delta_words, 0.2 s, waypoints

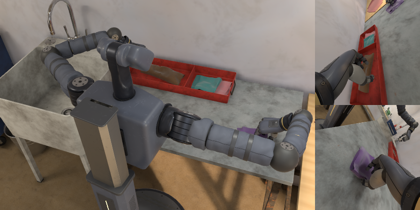R 401 1124 956, -3 96 27, -97 -9 23, 18, tips 15 23 125, 15 70 125, 7 43 74, -10 40 66, -21 39 59. L -134 989 1358, 9 99 8, -100 9 2, 24, tips 15 -20 124, 15 -74 125, 6 -43 74, -10 -40 66, -21 -39 59. Base. Camera 1141, -4 68 73, 100 6 0

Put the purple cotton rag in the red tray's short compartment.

R down 1 tipaway 0 close 2t500501500i500499500m500500500r500500500l500500500 L right 0 open 1t500500500i500500500m500499500r500500500l501500500 B500500500
